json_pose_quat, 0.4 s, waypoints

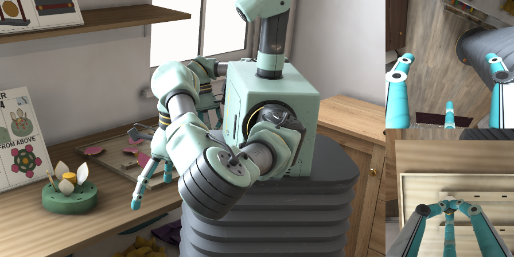R 52 -622 79, -22 26 -94, 96 21 -17, 2, tips 0 -8 147, 6 3 147, -11 6 147. L 270 266 289, 0 0 -100, 0 -100 0, 142, tips 0 82 147, 71 -41 147, -71 -41 147. Base. Camera 371 1390 862, -11 -93 -35, -99 10 6
{"right": {"position": [0.052, -0.622, 0.079], "rotation": [0.169, -0.629, -0.758, -0.031], "gripper": 0.002, "thumb": [0.000, -0.008, 0.147], "index": [0.006, 0.003, 0.147], "middle": [-0.011, 0.006, 0.147]}, "left": {"position": [0.270, 0.266, 0.289], "rotation": [0.000, -1.000, 0.000, 0.001], "gripper": 0.142, "thumb": [0.000, 0.082, 0.147], "index": [0.071, -0.041, 0.147], "middle": [-0.071, -0.041, 0.147]}, "base": [0.000, 0.000, 0.000]}

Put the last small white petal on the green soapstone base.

{"right": {"position": [0.052, -0.622, 0.083], "gripper": 0.000, "thumb": [0.000, 0.001, 0.141], "index": [-0.005, -0.003, 0.138], "middle": [0.001, 0.000, 0.139]}}
